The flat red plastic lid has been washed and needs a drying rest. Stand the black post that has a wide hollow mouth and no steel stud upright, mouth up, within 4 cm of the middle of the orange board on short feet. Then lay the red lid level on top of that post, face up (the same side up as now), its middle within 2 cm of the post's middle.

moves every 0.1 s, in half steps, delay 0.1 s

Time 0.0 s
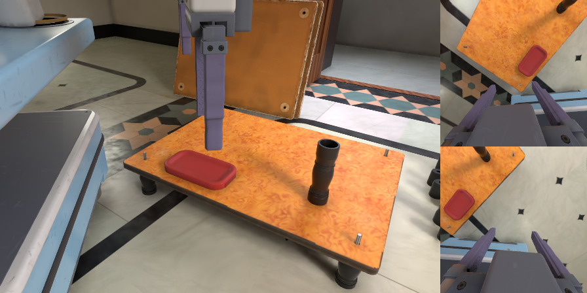C529 R497539332500600500516500401080e453417322 L481537430500600500515500401080e437417415

hold
L503500499
L504502495
L517506488
L533512476
L557522458
L581530440
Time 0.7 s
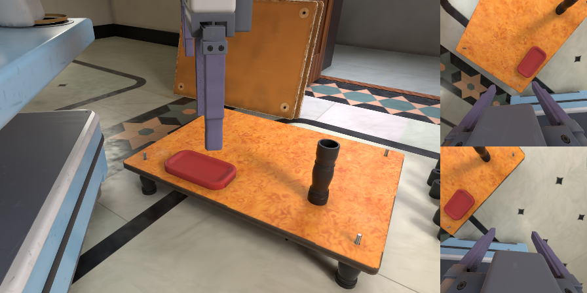C529 R497539332500600500516500401080e453417322 L484539427500600500515500401080e441418414

L603538424
L619544414
L627548407
L631550402
L634552401
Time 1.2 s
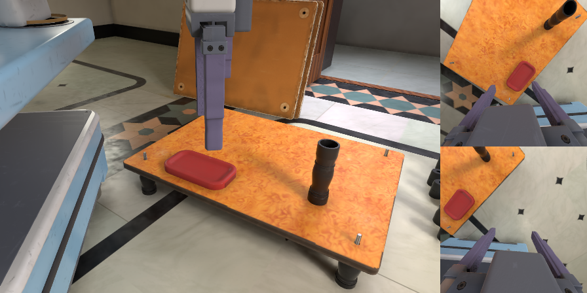C529 R497539332500600500516500401080e453417322 L507547411499600500515501401080e462429408

L635552399
L634550401
L633550403
L626546409
L614544416
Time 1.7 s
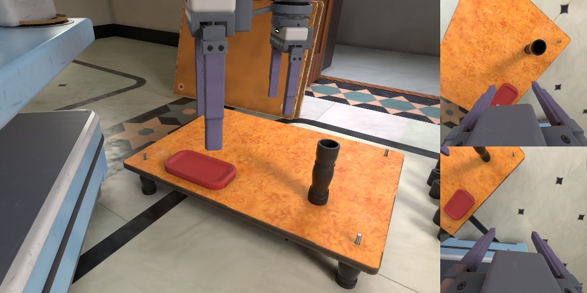C529 R497539332500600500516500401080e453417322 L535558390499600500515501401080e481450397

L594534431
L570526449
L546516468
L525510483
L512504492
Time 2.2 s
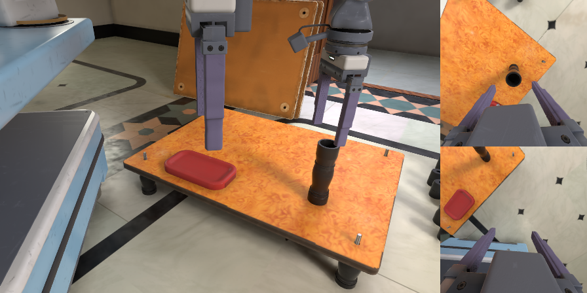C529 R497539332500600500516500401080e453417322 L552564378499600500515500401080e489466391

hold
hold
hold
L499504502
L497512505
L497530507
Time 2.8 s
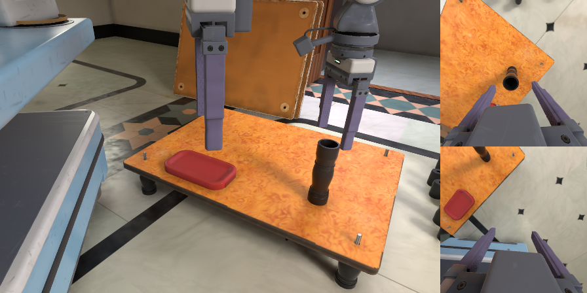C529 R497539332500600500516500401080e453417322 L552565377500600500515500401080e489467391

L497546507
L497558505
L498560504
L501548503
L500532500
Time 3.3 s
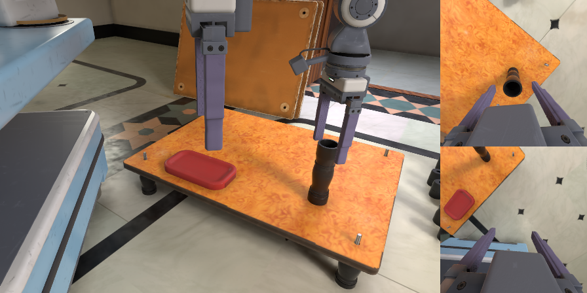C529 R497539332500600500516500401080e453417322 L552575378500600500515500401080e491473391

hold
L500506500
hold
hold
hold
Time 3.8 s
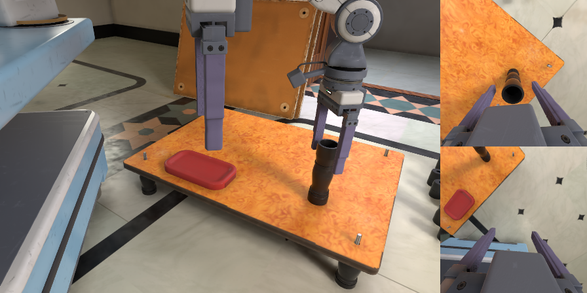C529 R497539332500600500516500401080e453417322 L552578379500600500515500401080e492475391

L500498500500500500460
L500498500500500500460
L500498500500500500465
L500500500
L500498500
R498502504500502500500 L500492500500500500495
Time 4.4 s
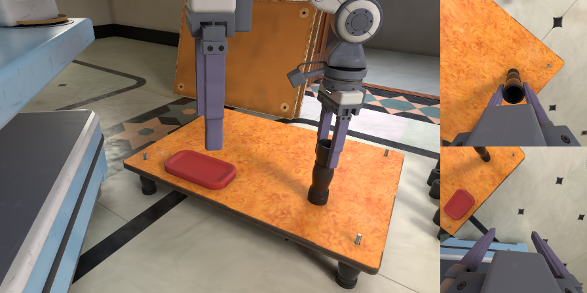C529 R497539332500600500516500401080e453417322 L552578379500600500515500401040e492474391

R497508512500506500500 L500484500
R492520532500512500500 L497470507
R488538554500520500460 L492462518
R483560585500528500460 L478462547
R478578609500534500471 L466470574
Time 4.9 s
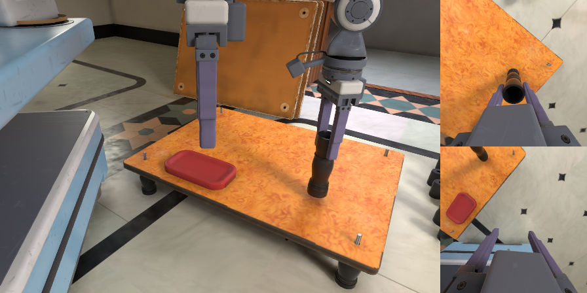C529 R495545341500600500505500400040e458420327 L551572382500600500515500401040e490469393

R475592625500536500500 L450480603
R471602634500538500500 L443490619
R471606639503538499500 L437496627
R470608640503538499500 L437502627
R470608640503538499500 L440508620
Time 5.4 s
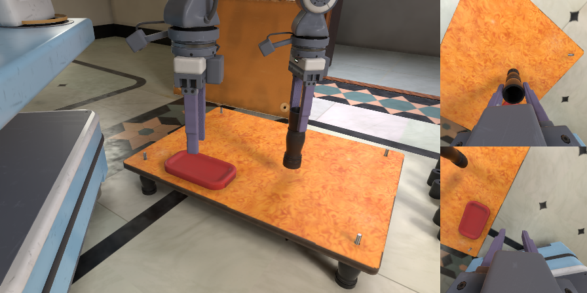C529 R490564365500600499481499402036e468430345 L540570403500600500515500401040e487458403

R470610636503536499500 L449514606
R473606624503536499500 L462514577
R476600608503536499500 L475512548
R483584580502532501500 L489508524
R489568552502524501500
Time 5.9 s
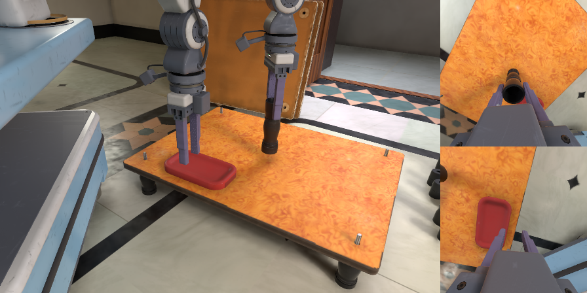C529 R484587393500600499454500411036e470455373 L532573421500600500515500401040e484453415

R496544527500514500500
R499526513501508498500 L500500500
hold
hold
hold
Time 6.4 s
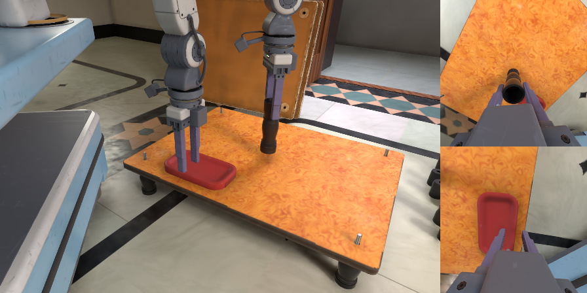C529 R484594396500600500448500415036e470460377 L531573422500600500515500401040e484454416

hold
R500502500 L500502500
R502506501 L500506500
R501510503501500503500 L500510500
R501512503 L500512500
R501512503 L500514500
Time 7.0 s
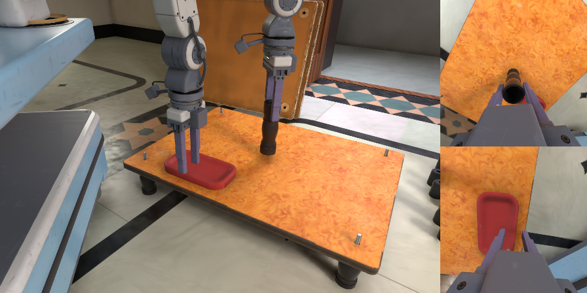C529 R484595397500600500448500415036e471462377 L531574422500600500515500401040e484455416

R500512500 L500514500
R500512500 L500514500
R500512500 L500514500
R500512500 L500512500
R500512500
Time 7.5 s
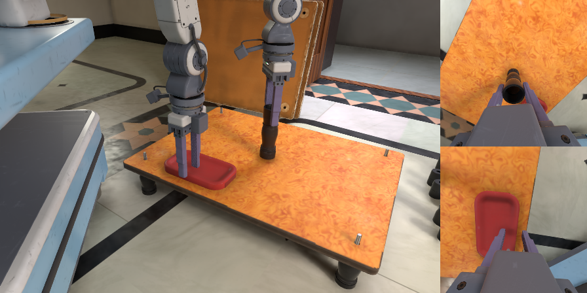C529 R484598397499600500448500415036e471464378 L531577422500600500515500401040e486457416

R500512500 L500502500500500500540
R500510500
R500508500
R500508500
R500508500
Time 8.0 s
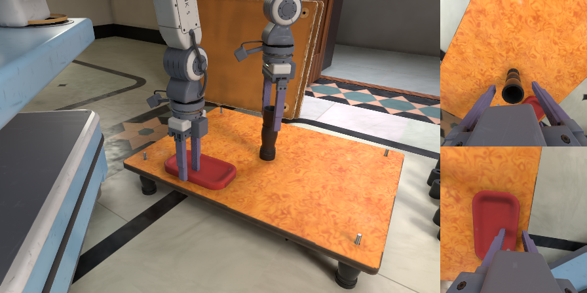C529 R484600397499600500448500415036e472466378 L531578422500600500515500401080e486457416

R500500500
hold
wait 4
R500500500500500500472
hold
hold
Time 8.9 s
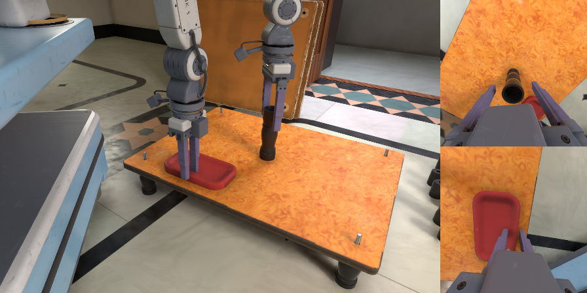C529 R484600397499600500448500415011e472466378 L531578422500600500515500401080e486457416

hold
R500498500 L500498500
R500490500 L500488500
R500474500 L500472500
R500442500 L500446500
R500410500 L497424501
R500384500 L493406506
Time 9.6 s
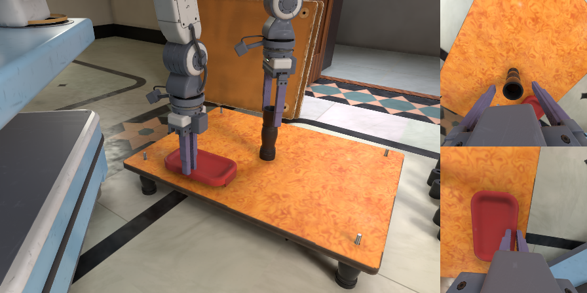C529 R484594397499600500448500415011e470459376 L531572422500600500515500401080e483452416

R500374500 L478406514
R500370500 L449424534
R506376501 L418448554
R524400509 L391472573
R551430519 L374488582
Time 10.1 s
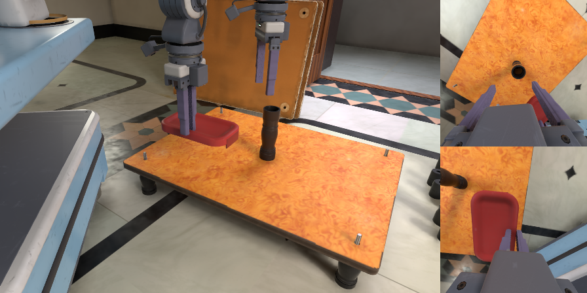C529 R484568397500600501448500415011e463440365 L522556428500600500515500401080e471438419

R582462532 L367496586
R609482542 L367500586
R624494546 L377500580
R630500547 L394500568
R628504546 L425500547
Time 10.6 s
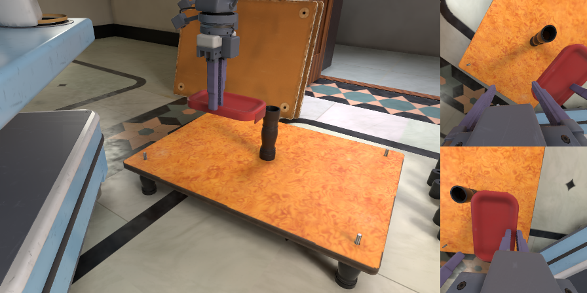C529 R504561404499600500448500415011e472447365 L495555446500600500515499401080e458430429

R619508544 L457500526
R594514535 L481500513
R565518526
R537516515 L499500502
R516512508
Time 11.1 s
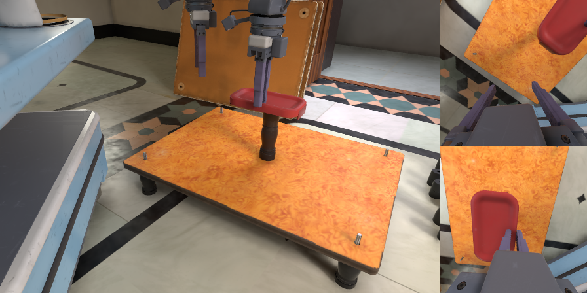C529 R524563412499600500448499415011e481462368 L487555451500600500515500401080e455429431

hold
hold
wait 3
R500502500
R500506500
R500514500
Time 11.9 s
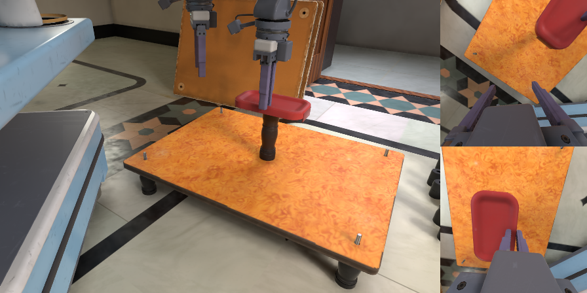C529 R526565412499600500448500415011e481463368 L488555451500600500515500401080e455429431

R500518500
R500518500
R502514501
hold
R500504500500500500512
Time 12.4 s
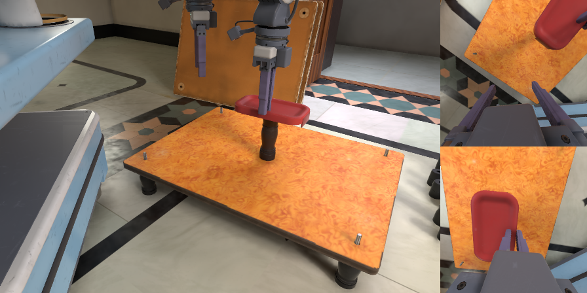C529 R526568412499600500448500415011e482465369 L488555451500600500515500401080e455429431

hold
hold
hold
R500498500
R500490500
R500480500
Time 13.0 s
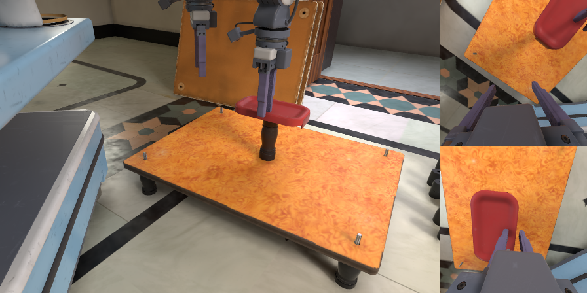C529 R526568412499600500448500415023e482465369 L488555451500600500515500401080e455429431

R498458499
R496436494500500500540
R484418477500500500540
R470414460500500500539
R458420443
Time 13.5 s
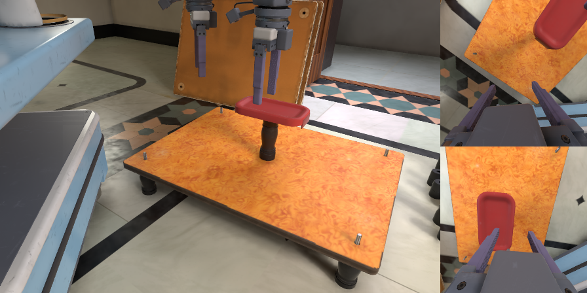C529 R524557410499600500448500415077e480458367 L488555451500600500515500401080e455429431

R452432436
R457454440
R467476456
R481492474
hold
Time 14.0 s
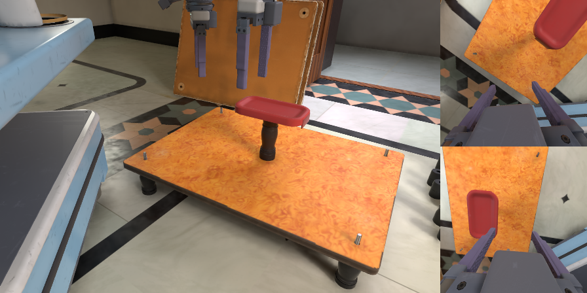C529 R516546399500600501448500415080e472440357 L488555451500600500515500401080e455429431

hold
hold
hold
hold
hold
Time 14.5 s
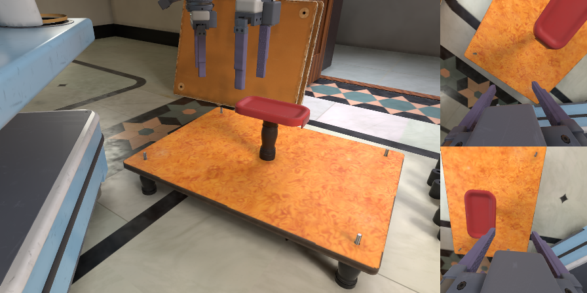C529 R515546398499600500448500415080e472440357 L488555451500600500515500401080e455429431

hold
hold
hold
hold
hold
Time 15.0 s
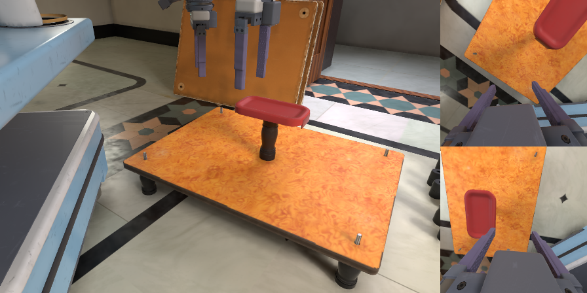C529 R515546398499600500448500415080e472440357 L488555451500600500515500401080e455429431

done
